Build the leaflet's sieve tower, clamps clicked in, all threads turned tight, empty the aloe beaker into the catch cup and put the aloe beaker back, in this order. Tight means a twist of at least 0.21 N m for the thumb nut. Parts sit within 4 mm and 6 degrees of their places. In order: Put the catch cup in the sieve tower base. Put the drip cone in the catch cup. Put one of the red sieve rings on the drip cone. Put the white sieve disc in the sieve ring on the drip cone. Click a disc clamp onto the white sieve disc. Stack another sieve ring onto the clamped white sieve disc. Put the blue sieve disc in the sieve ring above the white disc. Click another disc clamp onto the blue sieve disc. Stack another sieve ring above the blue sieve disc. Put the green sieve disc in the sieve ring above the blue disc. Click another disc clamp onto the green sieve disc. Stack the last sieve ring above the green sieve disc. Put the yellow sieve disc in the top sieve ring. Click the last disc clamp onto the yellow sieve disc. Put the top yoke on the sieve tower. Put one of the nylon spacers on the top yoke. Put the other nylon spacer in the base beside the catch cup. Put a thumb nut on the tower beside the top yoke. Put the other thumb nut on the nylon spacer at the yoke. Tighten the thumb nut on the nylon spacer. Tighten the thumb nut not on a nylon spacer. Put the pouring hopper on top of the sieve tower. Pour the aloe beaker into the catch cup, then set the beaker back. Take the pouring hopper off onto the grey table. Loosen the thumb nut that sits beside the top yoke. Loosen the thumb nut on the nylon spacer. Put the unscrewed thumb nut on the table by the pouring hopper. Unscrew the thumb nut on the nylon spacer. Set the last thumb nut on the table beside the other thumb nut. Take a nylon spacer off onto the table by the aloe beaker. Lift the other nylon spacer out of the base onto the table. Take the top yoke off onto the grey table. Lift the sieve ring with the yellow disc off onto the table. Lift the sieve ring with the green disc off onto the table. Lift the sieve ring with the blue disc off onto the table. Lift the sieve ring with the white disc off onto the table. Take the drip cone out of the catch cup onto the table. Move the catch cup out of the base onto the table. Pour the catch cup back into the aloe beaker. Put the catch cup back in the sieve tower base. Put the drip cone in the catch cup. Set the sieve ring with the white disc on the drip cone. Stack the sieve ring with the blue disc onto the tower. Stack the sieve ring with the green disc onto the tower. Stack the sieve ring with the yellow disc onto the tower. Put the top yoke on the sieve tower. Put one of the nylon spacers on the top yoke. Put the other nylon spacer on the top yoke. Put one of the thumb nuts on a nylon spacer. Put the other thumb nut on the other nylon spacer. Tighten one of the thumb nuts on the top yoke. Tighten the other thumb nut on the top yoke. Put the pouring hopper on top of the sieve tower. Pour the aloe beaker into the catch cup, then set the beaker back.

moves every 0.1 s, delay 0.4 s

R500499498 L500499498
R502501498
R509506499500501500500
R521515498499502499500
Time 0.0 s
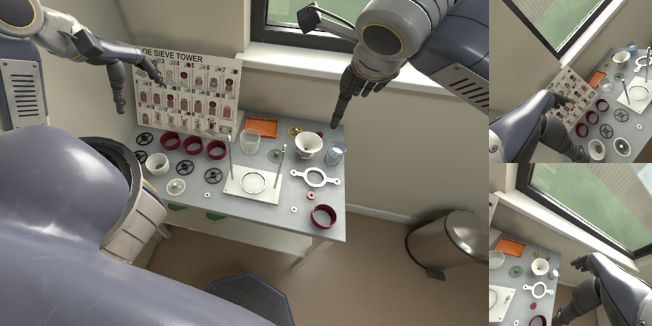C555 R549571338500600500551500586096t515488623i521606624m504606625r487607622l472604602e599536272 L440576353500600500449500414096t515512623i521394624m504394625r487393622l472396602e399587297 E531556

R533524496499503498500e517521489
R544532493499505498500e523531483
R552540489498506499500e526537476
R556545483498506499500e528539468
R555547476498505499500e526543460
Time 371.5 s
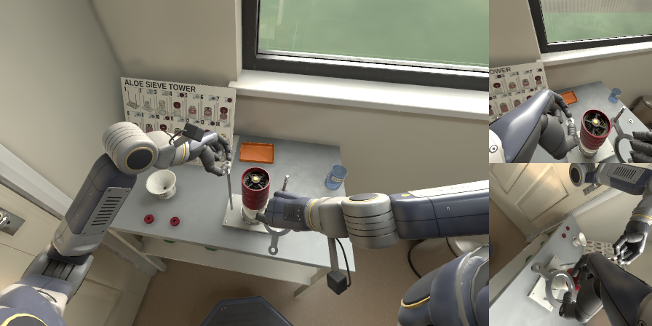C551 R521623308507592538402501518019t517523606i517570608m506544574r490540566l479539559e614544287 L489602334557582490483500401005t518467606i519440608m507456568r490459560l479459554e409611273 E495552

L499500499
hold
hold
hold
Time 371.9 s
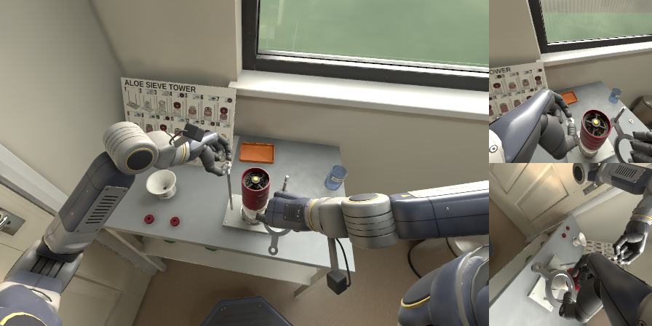C551 R521623308507592538402501518019t517523606i517570608m506544574r490540566l479539559e615544287 L489603334556582490483500401005t518467606i519440608m507456568r490459560l479459554e405608274 E495552

Rt500499503i499503504m500500502
Rt501492511i500512513m499503518
Rt501479517i501525517m498518539
Rt501470514i504527512m499551547
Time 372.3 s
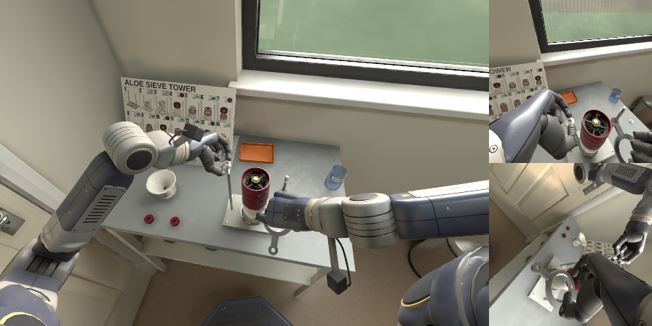C551 R521623308507592538402501518019t517523606i517570608m506544574r490540566l479539559e615544287 L489603334557582490483500401005t518467606i519440608m507456568r490459560l479459554e403607274 E495552

Rt500473506i505519504m501554533
Rt497485500i506508500m502542511
Rt497494498i504505499m502522500
Rt498498499
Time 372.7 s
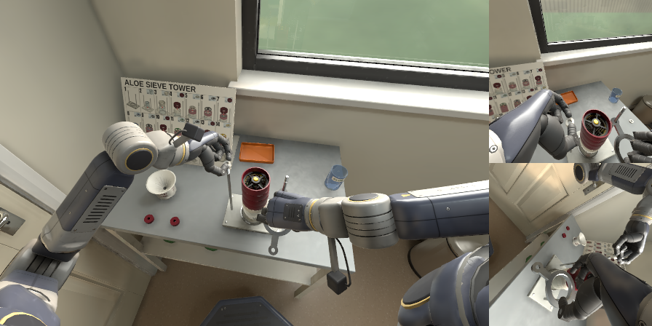C551 R521623308507592538402501518046t518510621i517590624m505551603r490540566l479539559e615544287 L489603334557582490483500401005t518467606i519440608m507456568r490459560l479459554e403607274 E495552

hold
hold
hold
hold
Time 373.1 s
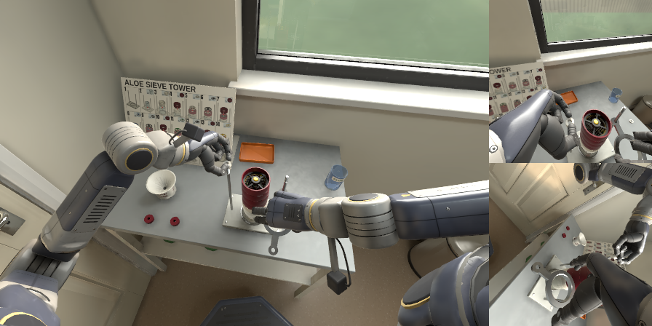C551 R521623308507592538402501518096t516489623i524604625m506604625r490540566l479539559e615544287 L489603334557582490483500401005t518467606i519440608m507456568r490459560l479459554e403607274 E495552

hold
hold
hold
hold
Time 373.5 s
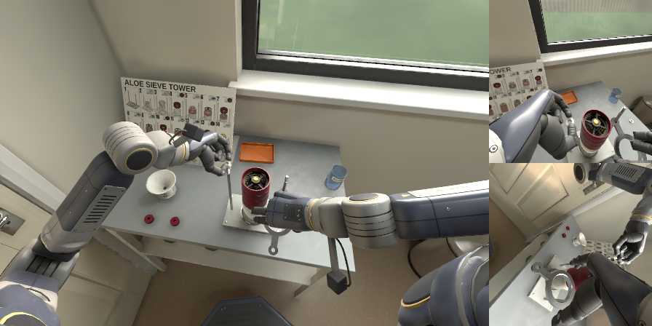C551 R521623308507592538402501518096t515488623i524605624m507606625r490540566l479539559e615544287 L489603334557582490483500401005t518467606i519440608m507456568r490459560l479459554e403607274 E495552

hold
hold
hold
hold
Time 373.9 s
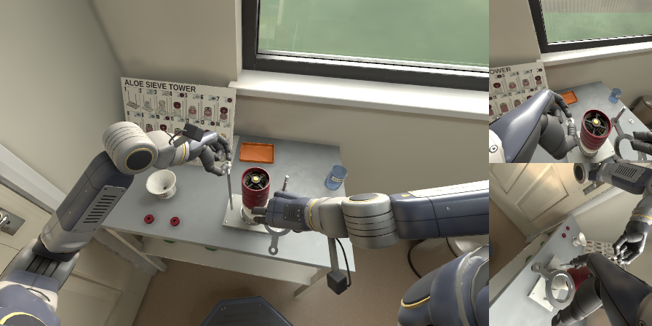C551 R521623308507592538402501518096t515488623i524605624m507606625r490540566l479539559e615544287 L489603334557582490483500401005t518467606i519440608m507456568r490459560l479459554e403607274 E495552

hold
hold
hold
hold
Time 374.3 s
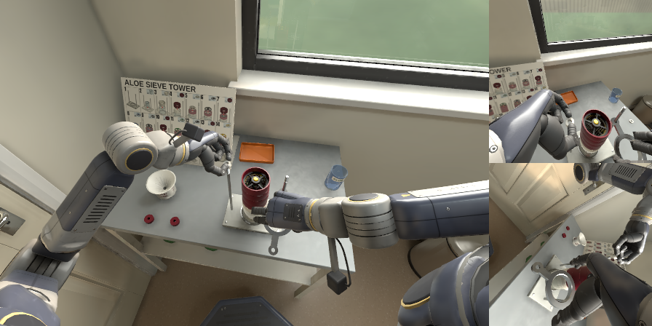C551 R521623308507592538402501518096t515488623i524605624m507606625r490540566l479539559e615544287 L489603334557582490483500401005t518467606i519440608m507456568r490459560l479459554e403607274 E495552

hold
hold
hold
hold
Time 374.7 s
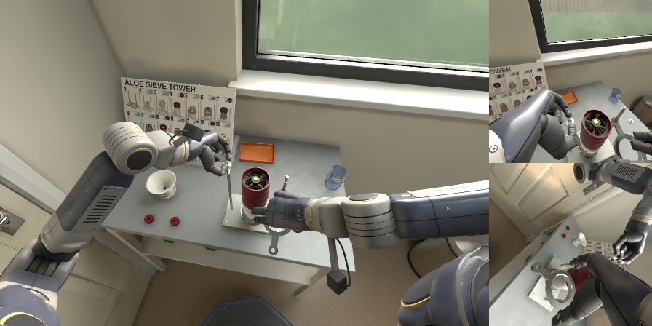C551 R521623308507592538402501518096t515488623i524605624m507606625r490540566l479539559e615544287 L489603334557582490483500401005t518467606i519440608m507456568r490459560l479459554e403607274 E495552

hold
hold
hold
hold
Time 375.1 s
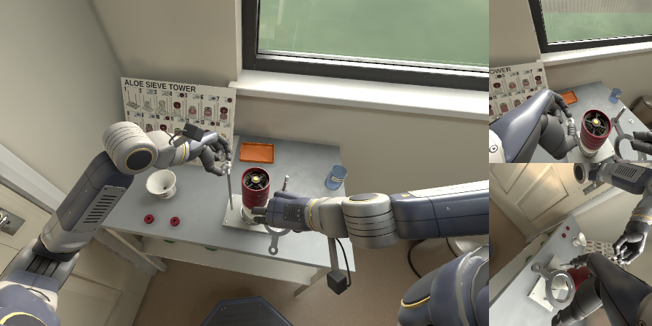C551 R521623308507592538402501518096t515488623i524605624m507606625r490540566l479539559e615544287 L489603334557582490483500401005t518467606i519440608m507456568r490459560l479459554e403607274 E495552

hold
hold
hold
hold
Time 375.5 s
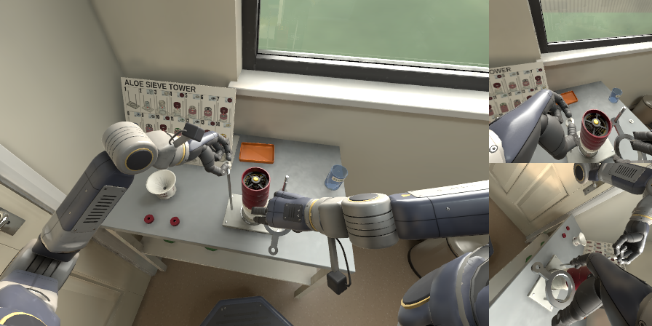C551 R521623308507592538402501518096t515488623i524605624m507606625r490540566l479539559e615544287 L489603334557582490483500401005t518467606i519440608m507456568r490459560l479459554e403607274 E495552

hold
hold
hold
hold
